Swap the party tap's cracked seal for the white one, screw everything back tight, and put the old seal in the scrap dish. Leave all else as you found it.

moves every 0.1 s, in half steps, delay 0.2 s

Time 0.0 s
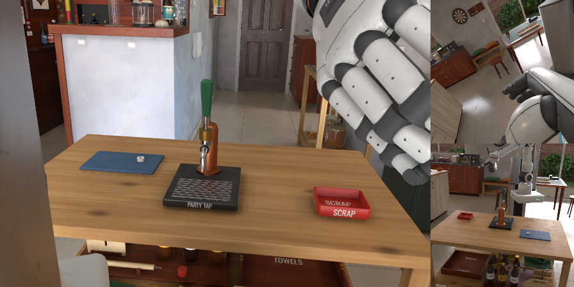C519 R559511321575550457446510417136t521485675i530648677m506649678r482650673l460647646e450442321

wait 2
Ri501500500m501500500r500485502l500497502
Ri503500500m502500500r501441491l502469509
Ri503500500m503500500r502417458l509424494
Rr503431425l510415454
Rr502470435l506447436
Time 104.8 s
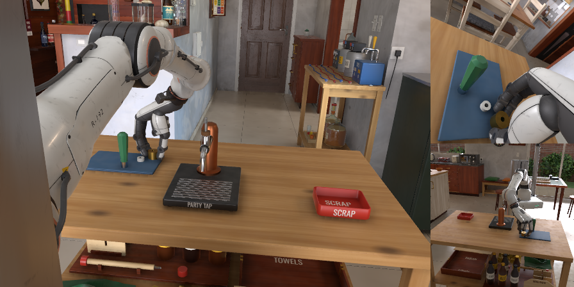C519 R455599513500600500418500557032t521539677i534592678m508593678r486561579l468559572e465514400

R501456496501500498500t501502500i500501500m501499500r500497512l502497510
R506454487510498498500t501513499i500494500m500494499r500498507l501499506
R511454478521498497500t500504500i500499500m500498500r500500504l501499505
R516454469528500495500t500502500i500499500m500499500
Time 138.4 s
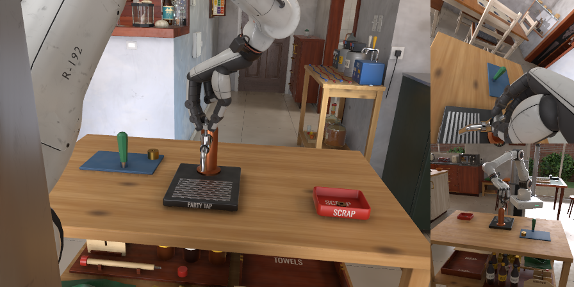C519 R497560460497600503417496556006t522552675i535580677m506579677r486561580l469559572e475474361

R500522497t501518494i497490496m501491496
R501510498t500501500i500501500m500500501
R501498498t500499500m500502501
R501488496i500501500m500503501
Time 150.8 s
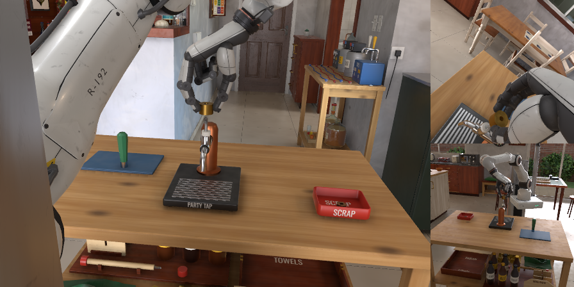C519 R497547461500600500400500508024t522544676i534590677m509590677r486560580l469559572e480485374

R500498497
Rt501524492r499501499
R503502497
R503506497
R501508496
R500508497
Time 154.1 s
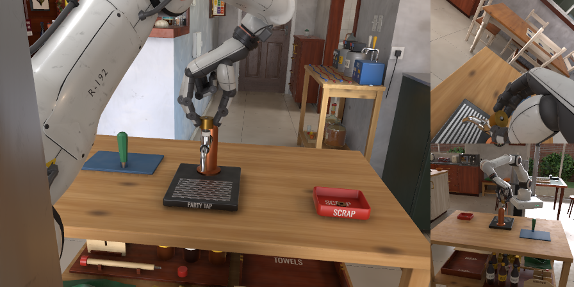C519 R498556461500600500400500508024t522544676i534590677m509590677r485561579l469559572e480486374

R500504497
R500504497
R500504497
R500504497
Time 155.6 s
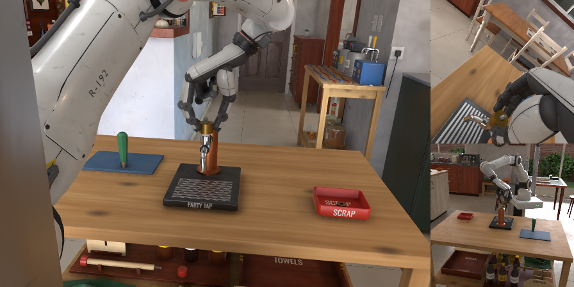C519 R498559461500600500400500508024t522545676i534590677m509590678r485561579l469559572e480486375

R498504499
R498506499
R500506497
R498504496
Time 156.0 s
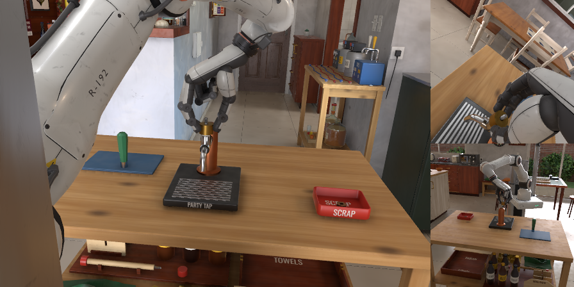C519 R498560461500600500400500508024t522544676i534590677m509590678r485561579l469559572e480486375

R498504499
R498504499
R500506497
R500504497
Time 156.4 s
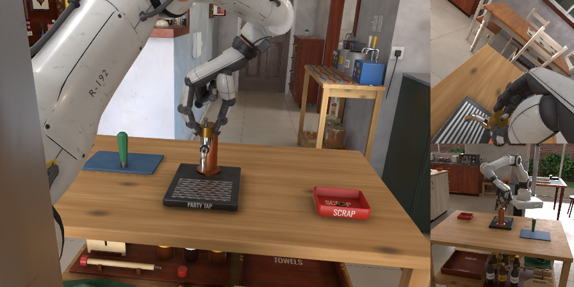C519 R498562461500600500400500508024t522544676i534590677m509590678r485561579l469559572e480486375

R500504497
R500506497
R500508497
hold
R500506497
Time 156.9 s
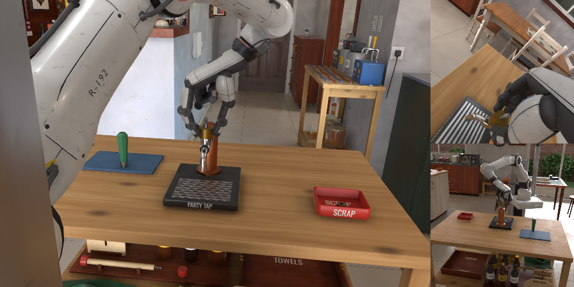C519 R497562461500600500400500508024t522545676i534590677m509590677r485561579l469559572e480486375

hold
hold
hold
R498498499500500500500
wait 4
R500498497500536500500t501525492i497488497m500486494
R500498497500574500500
R498498496501590498500t501526491i497487496
R497498497501592498500
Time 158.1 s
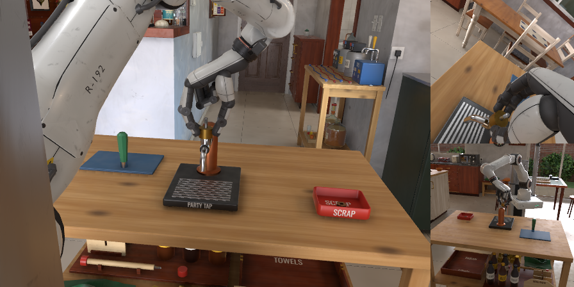C519 R497562461500600499403500526024t522545676i534590678m509590677r485561579l469559572e479484372

R497498497503592500500
R497498497504590498500
R497498497504582498500
R498498499503574497500
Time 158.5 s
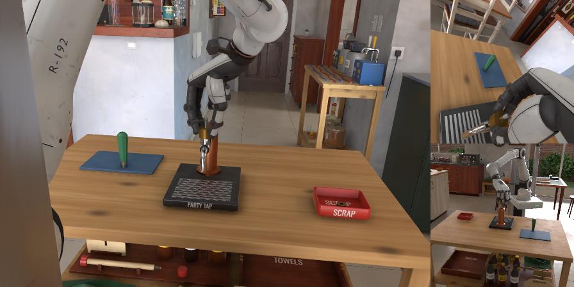C519 R497562460499600498441501581024t522544676i533590677m509590677r485561579l469559572e471470356

R497498500503566497500
R497498500503558497500
R497498500501552496500
R497498500500546497500
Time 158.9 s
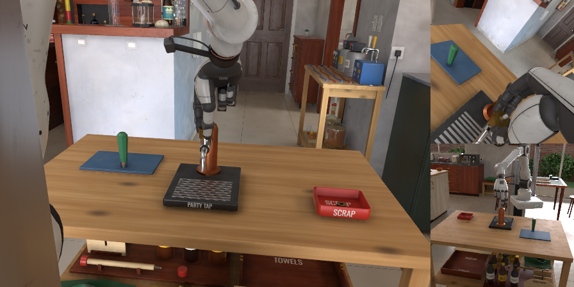C519 R497563460499600499492500600024t521544676i533590677m509590677r485561579l469559572e461463344

R497498500501542498500
R499498502501538498500
R499498502500536497500
R497498500500538497500
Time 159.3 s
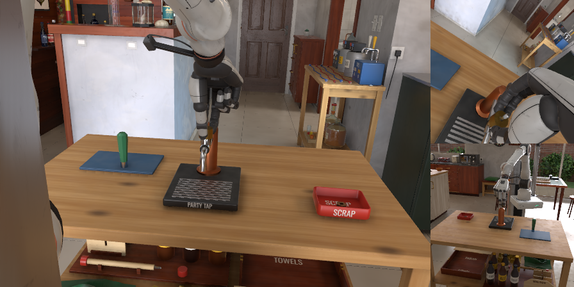C519 R497563460499600500526500597024t521544676i533590677m509590677r485561579l469559572e456461339

R497498500500538497500
R497500500498542499500
R499500502498544499500
R499500502498552499500
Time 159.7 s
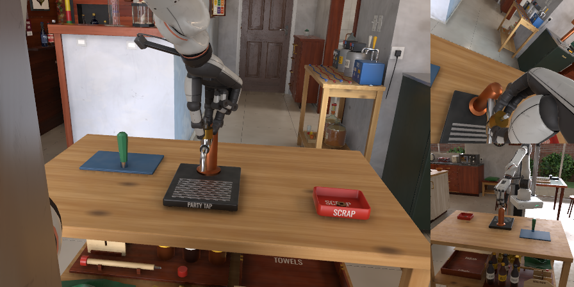C519 R496563460499600500553500585024t521544676i533590677m509590677r485561579l469559572e454461338

R499500502498562499500
R497500503500570497500
R497500503498580496500
R500500503497588497500
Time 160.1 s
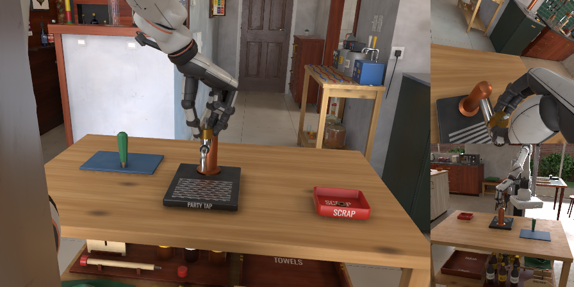C519 R496563460499600501583501555024t520544676i533589677m509590677r485561579l469559572e453462342

R500500503497592500500
R500500503497592500500t504523493i499490497m499488495
R499500502498564499500t501510498i499496499m500495498
R500500500498528499500t500499500i500501500m501500500
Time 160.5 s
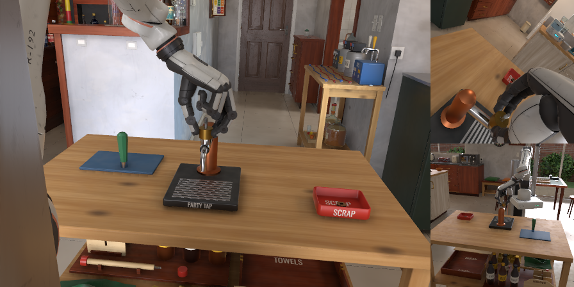C519 R497563461499600501600501492024t520544676i533589677m509590677r485561579l469559572e452467357

R500502500497506500500m501500500
Rt501498500i500502500m500501500
R498500499t501498500i500502500m500502500
Rt501497500i500504500m500503500
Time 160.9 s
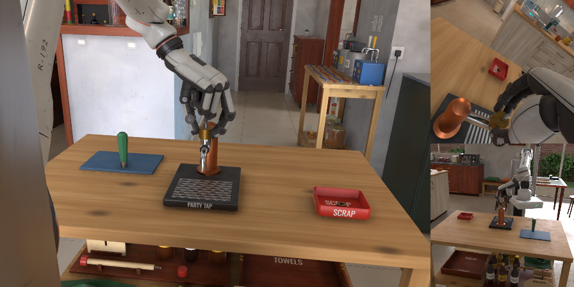C519 R497563461500600501596500472028t519542676i534591677m510593678r485561579l469559572e453472366

Ri500502500
R500498497500498500500
R500498497500468500500t500498500i500501500r500500504l501498503
R500498497500428500500t501498500r501498505l501496505
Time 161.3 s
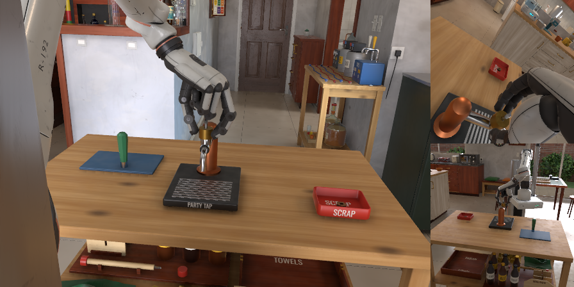C519 R496563461500600500596500472035t520539676i534594677m509596678r485561579l469559572e453472367

R500494494502408501500i500502500r501497510l500497508
R500494494502406501500l500499504
R501494496503410500500m500501500r500500505l500500503
R501496496504422501500r499500503l501500502
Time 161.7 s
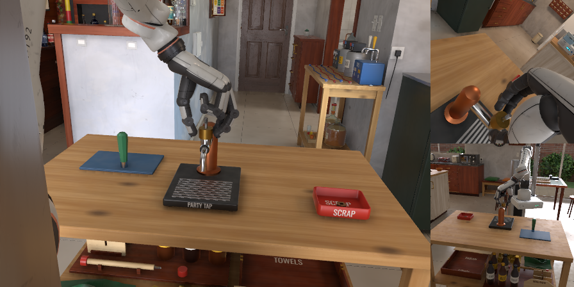C519 R496563461500600499597501525037t521537676i534596677m509596678r486558588l469556579e452466355

R501496496503436503500r499500503
R500496497502442501500l501500502
R501494498503450500500r500500502l501500503
R503496497504456501500
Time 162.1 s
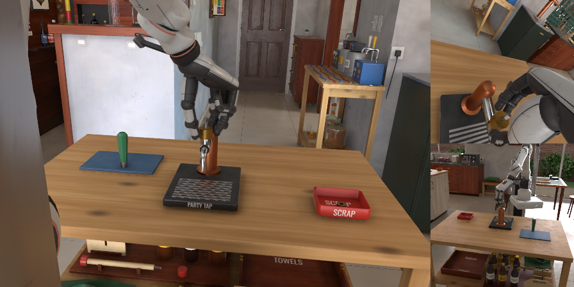C519 R496563461500600498568501573038t521537676i534596677m509597678r486558592l469556582e453462342

R503496497503460503500
R504496498502462501500
R503498500502462501500
R501498498502462501500
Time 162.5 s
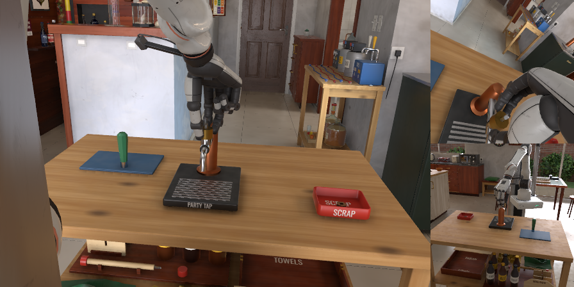C519 R496563460500600499540501591038t521537676i534596677m509597678r486558594l470556584e454461339

R503496497502460501500
R501496498502458501500
R501498498502456501500
R501498498500450503500
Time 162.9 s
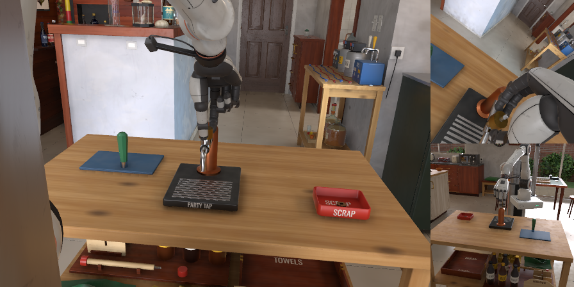C519 R497562460501600499511501599038t521537676i534596677m509597678r486558594l470556584e457462340

R503498500500444503500
R502498501500436503500
R501498498500428503500
R501498498500420503500
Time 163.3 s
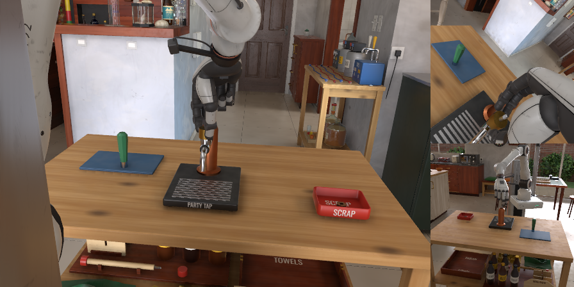C519 R497562460501600500472501596038t521537676i534596677m509597678r486558594l470556584e462464345

R501500498500414503500
R500500500497408503500m499498500
R502500501497410503500t500503500i500497500m499495500
R500500500497412503500m500495500
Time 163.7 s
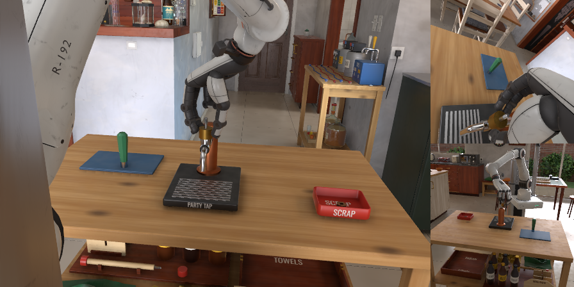C519 R497562461502600501421501561038t521537676i534596677m509597678r486558594l470556584e471471357

R500498497496432502500t500503501i500497501m500495500
R498498499496464502500t500503500i500497500m500495500
Rt500503500i500496500m500500499
Rt500504500i500495500m500501500
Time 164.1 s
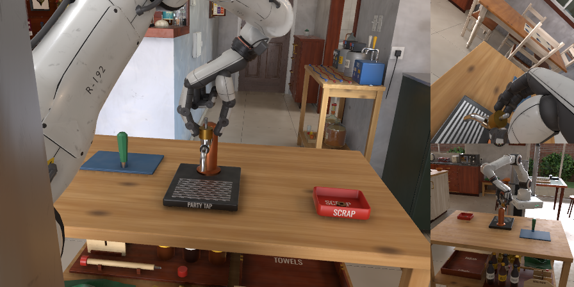C519 R497562461501600501400500509031t521540677i534593678m509591678r486558594l470556584e479484373

Rt500503499i500499499m500497499
Rt501513496i499494498m500491497r500500497l500500497
R500498497500504500500t502520494i498491497m500488496r500500496l501500496
R500498497500532500500r500500496
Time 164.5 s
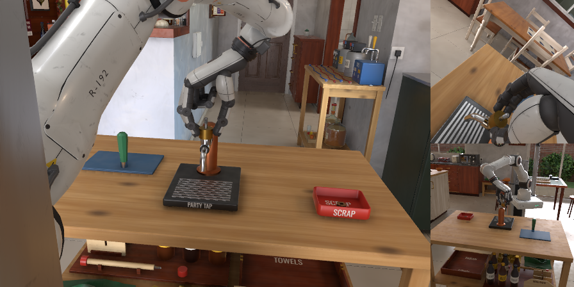C519 R497562461500600500400500508028t521542676i534592678m509591678r486558594l470556584e480486375

R500498497500566500500r500500496l501501496
R498496496501586498500t502520494i499490497m499489496r500500496
R498496496503592497500t503523493i498489497m499488495r500501496l501501497
R498496496504592498500t503527491i498487496m499486494r500501496l500501497
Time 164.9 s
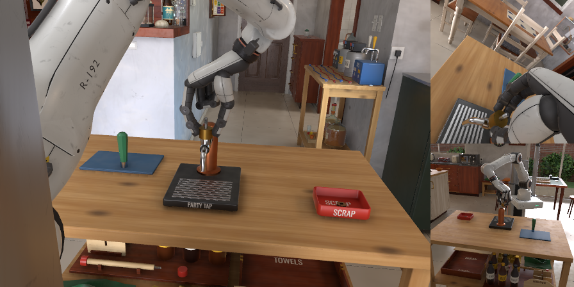C519 R497562461500600499408500540025t521543676i534591678m509589677r486557588l470556579e478481369

R498496496504588498500r500501496l500501497
R498496496504584498500m500487495r500501496l500501497
R497496497503574497500r500501496l500501497
R498496499503562497500
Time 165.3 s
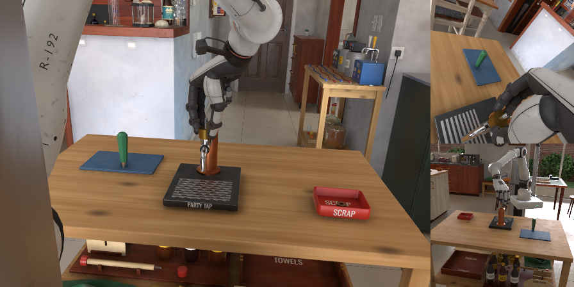C519 R497563460499600499453501589024t521544676i534590677m509589677r486558583l470558575e468468353

R498496499503556497500r499502498l500501499
R498496499501552496500
R497496500500546497500
R497496500501540498500
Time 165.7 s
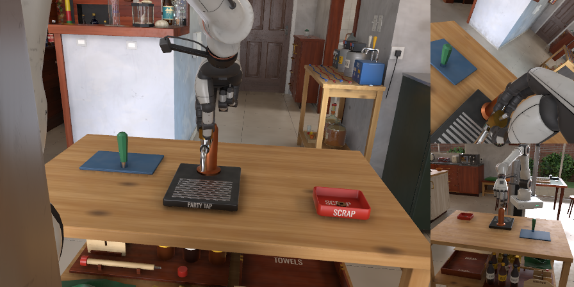C519 R497563460499600500499500600024t521544676i534590677m509589677r486560580l469559573e460463343

R497496500501540498500
R497496500500538497500
R497496500500536497500
R497498500500538497500
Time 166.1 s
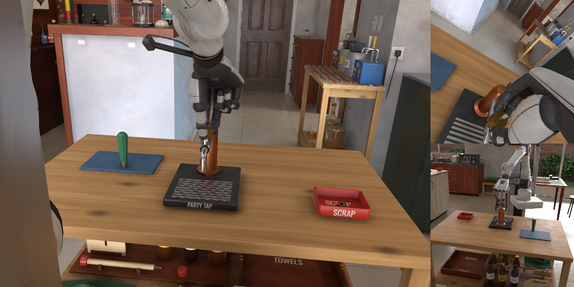C519 R497563460499600500531500595024t521544676i534590677m509589677r486560580l469559573e456461339

R497498500498540499500
R497498500498542499500
R496498502498550499500
R496498502498558499500
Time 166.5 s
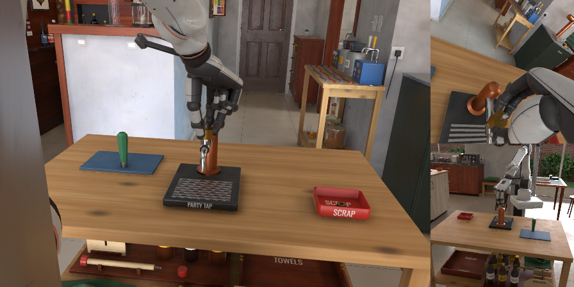C519 R497563460499600500557500582024t520544676i534590677m509589677r486560580l469559573e454461339

R499498502500562497500
R499498502498574499500t506527491r500501499
R497498503497586497500
R497498503497594497500
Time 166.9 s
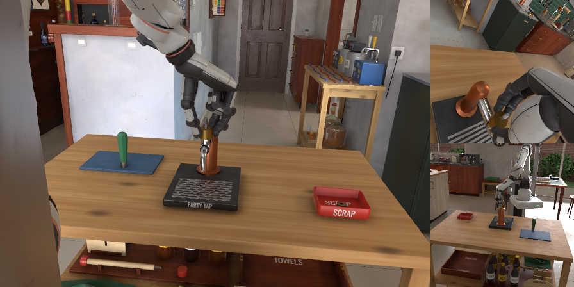C519 R497563460499600501587500549024t520544676i534590677m509589677r486560580l469559573e452462343

R499498504498596499500
R500498503497578500500t503515496i499493498m499492497
R499498502497538500500t500501500i500499500m500499500
R499498502497512500500t500499500i500501500m500501500
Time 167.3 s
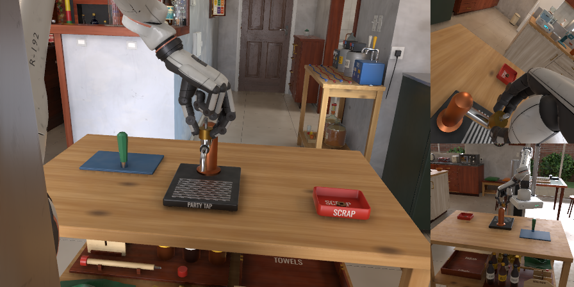C519 R497563460500600502598500482024t520544676i534590677m509589678r486561580l469559572e452469360

Rt501499500i500502500m501501500
R500500500t501498500i500502500m500502500
Rt501498500i500503500
Rt501496500i500503500m500503499
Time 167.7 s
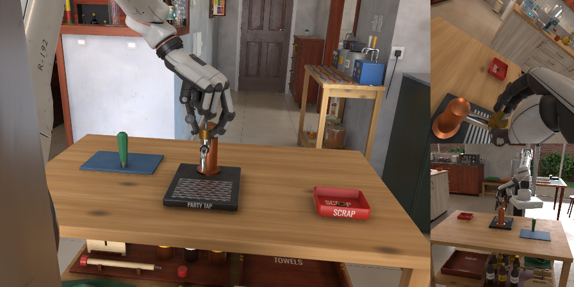C519 R497563461500600500596500471029t520541676i534592678m509592678r486561580l469559572e453472366

Rt500497500m500503499
R500498497500484500500
R500498497500448500500t500499500m500502500r500499502l500500503
R498496496502416501500i500501500r500497509l500499505
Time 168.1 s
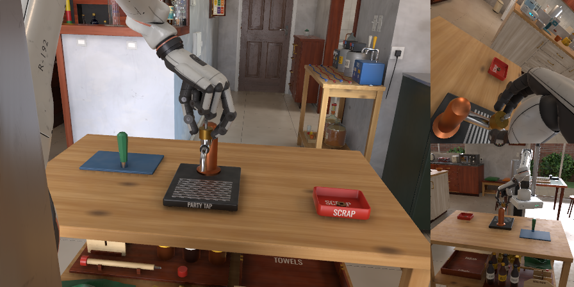C519 R497563461500600500596500473036t521538676i534595678m509595677r486561580l469559572e453472367

R498494493502406501500r501498506l500498504
R500494494502406501500t501499500r500499503l501497507
R500496497503414500500i499501500r500498505l501499504
R500496497503428500500l500501504
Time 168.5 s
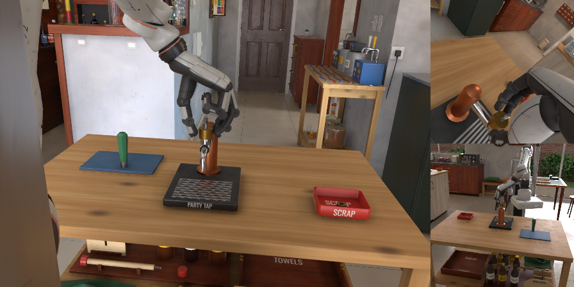C519 R497563461500600499595501532037t521537676i534596678m509596677r486558586l469558577e452465352

R501496496503438503500l501500502
R503496497503446503500r500500503l500500502
R503496497503454500500r500501502
R501496498503458500500r500501502l500499501
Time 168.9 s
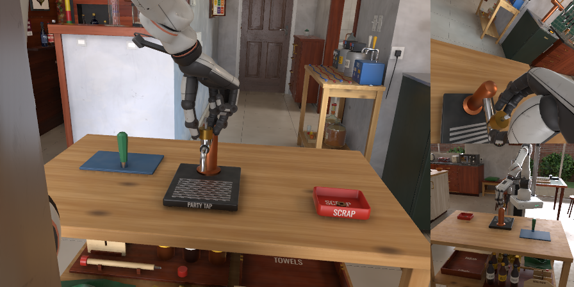C519 R496563460500600499565501576039t521536676i533596678m509596677r486556591l469557582e453462341

R503498497502460501500l501499501
R503498497502462501500
R503498500502462501500
R503498500502462501500
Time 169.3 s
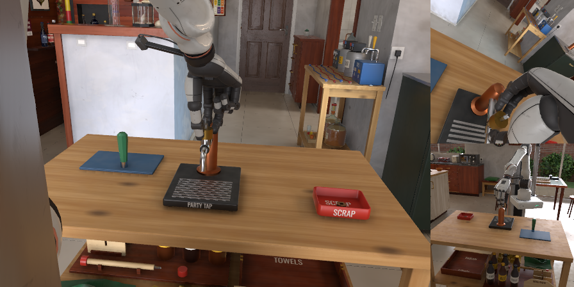C519 R497563460501600499537501593039t521536676i533596678m509596677r486557594l470556584e454461339

R501498498502460501500
R501498498500456503500
R501500498500452503500
R501498498502446504500
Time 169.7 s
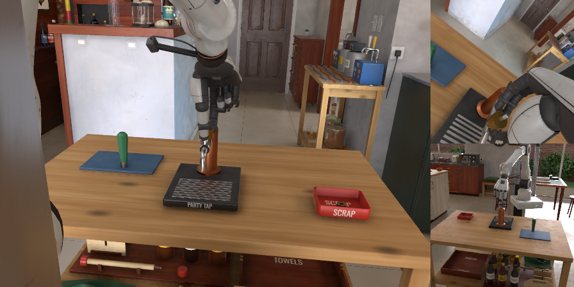C519 R497563460501600499508501600039t521536676i533596678m509596677r486557594l470556584e457462340

R501498498500442503500
R501498498500432503500
R500500500500422503500
R502500501500416503500
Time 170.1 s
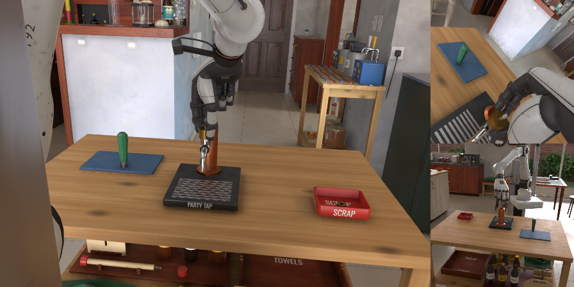C519 R497562460501600500466501594039t521536676i533596678m509596677r486557594l470556584e463464346

R500500500497412503500
R501500498497410503500t500503500i500497500m500496500
R501500498497410503500t500504500
R500500500497416503500i500496500m500496500
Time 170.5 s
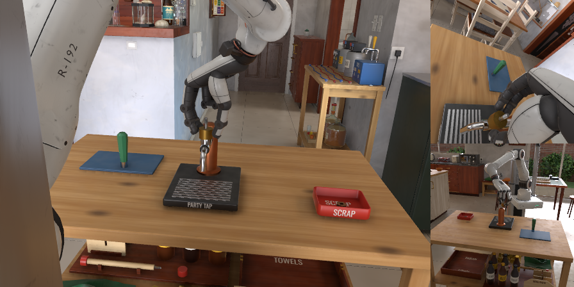C519 R497562461501600501416501554039t521536676i533596678m509596677r486557594l470556584e473473360

R497500500496448502500t500503500i500496500m500496500
R498500499496480502500t500503500i500501500m500501500
hold
R500498497t500507498i500496499m500496499r500500499l500500499
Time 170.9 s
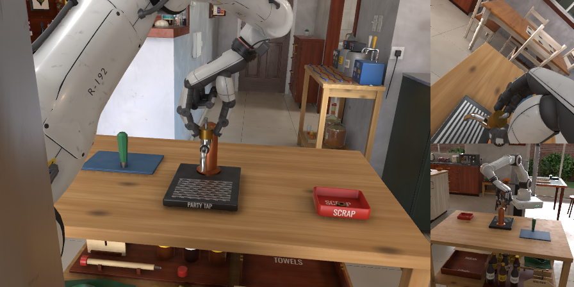C519 R497562461500600501400500508030t522541676i533593678m509591678r486557594l470556584e480485374

R497498497498506499500t501516496i499489498m500490497r500500496l500500497
R498498496498534499500t502527491i498485496m499485495l501501496
R498496496500566500500r500500496l501501496
R500496494503584500500t504527491i498486496r500500496l501501497
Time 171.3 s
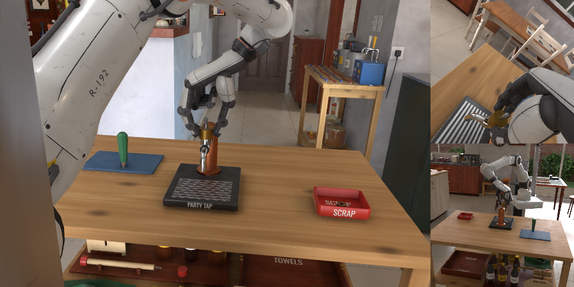C519 R497563461500600500401500512026t521543676i534591678m509590677r486557591l470556582e480486375

R498496496503592500500r500500496l500501497
R498496496504594498500r500501496l500501497
R498496496503588497500r500501496l500501497
R497494497503584497500
